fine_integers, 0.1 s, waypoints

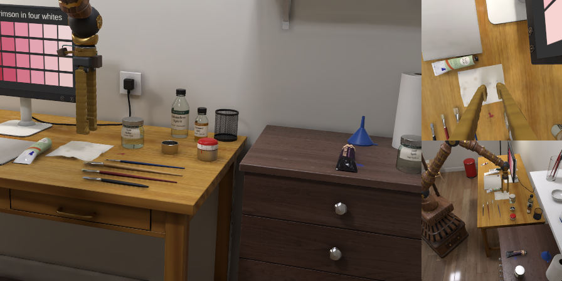R 642 678 70, 0 0 -100, 71 71 0, 31. Camera 124 -919 490, 50 82 -26, 86 -51 5
64183,67846,7026,11998,29020,-31,3075

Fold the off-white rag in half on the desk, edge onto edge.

65781,70322,4216,11937,29013,1,3075
